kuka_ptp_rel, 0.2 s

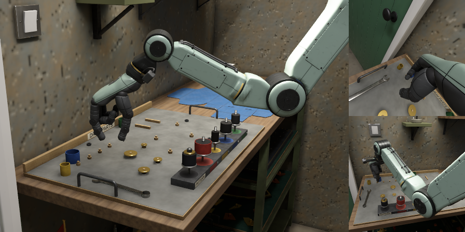R joints -39 26 92 -4 -82 6, 588 411 120, -1 -1 -100, 85 53 -1, 18, tips 19 30 149, 20 82 150, 8 52 89, -13 48 79. Torso joints 711. Base. Camera -164 1154 514, 57 -76 -31, -80 -60 1

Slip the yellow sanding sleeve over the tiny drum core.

PTP_REL {A1 -0.16, A2 6.08, A3 -11.43, A4 0.71, A5 5.31, A6 -0.82}
GRIP(18.3)
